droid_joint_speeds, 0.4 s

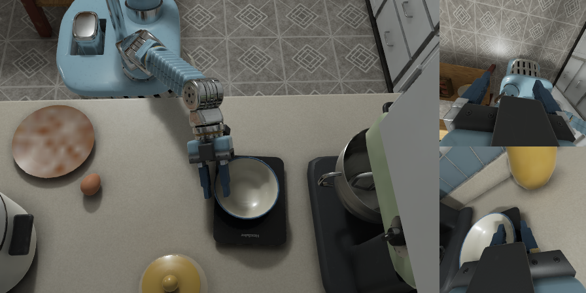R joints 62 16 20 35 -50 58 50, 309 -844 989, 12 -87 -47, -95 4 -31, 34. L joints -40 14 -21 58 -16 115 13, 425 201 945, 0 0 -100, 0 -100 0, 94. Torso joints 236. Camera 264 -1136 1887, 6 41 -91, 100 -5 4

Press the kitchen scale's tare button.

[0.15, -0.47, 0.06, 0.55, 0.34, -0.11, -0.40, 0.64, 0.00, 0.00, 0.00, 0.00, 0.00, 0.00, 0.00, 0.00, 0.000]
